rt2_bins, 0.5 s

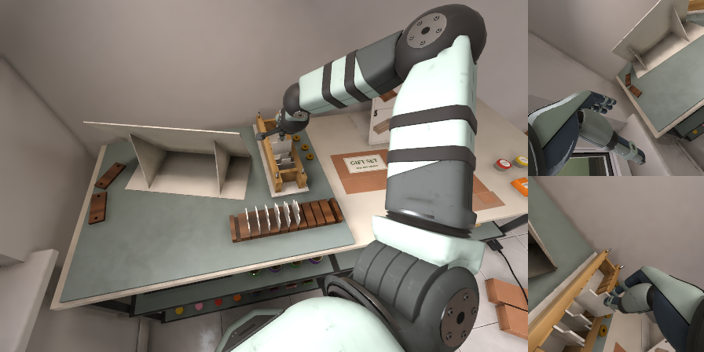R 546 -363 166, 5 -10 -99, 91 -41 9, 0, tips 13 35 105, 14 45 106, 6 38 53, -9 36 47. L 390 342 351, -1 0 -100, -97 25 1, 81, tips 13 10 103, 18 -89 104, 3 -89 105, -11 -90 102. Base. Head -31 53. Camera 117 -39 673, 51 -31 -80, -51 -86 0

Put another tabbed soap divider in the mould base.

0 128 127 126 128 128 128 255 129 128 128 128 128 128 128 128 128 128 128 128 128 128 128 128 128 128 0 128 128 128 128 128 128 128 128 128 128 128 128 128 128 128 128 128
